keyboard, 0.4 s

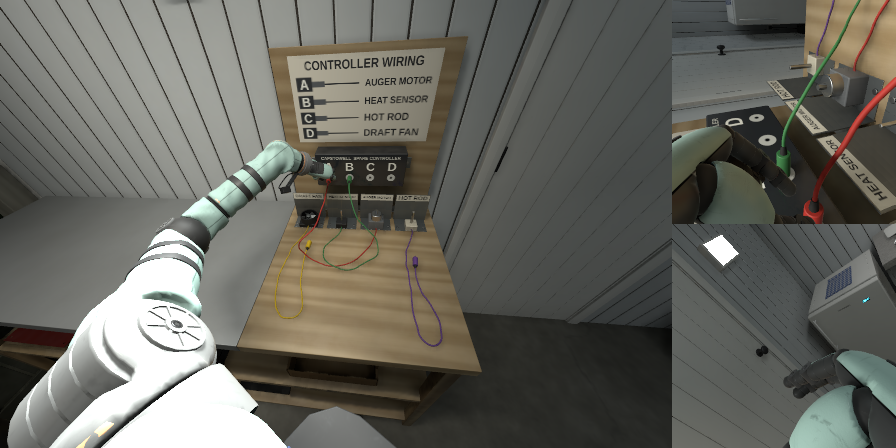R 496 93 31, 2 12 99, 97 25 -5, 81, tips 13 -10 103, 18 89 104, 3 90 105. L -49 368 654, 7 69 72, -100 0 9, 11, tips 12 -23 105, 13 -55 105, 5 -38 53. Base. Head 36 37. Camera 558, -3 65 76, 100 5 0

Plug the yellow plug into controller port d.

R> s1 L> a40 r6 s82 e2 z8 thumb 0 2 0 index 0 -2 0 middle 0 1 6
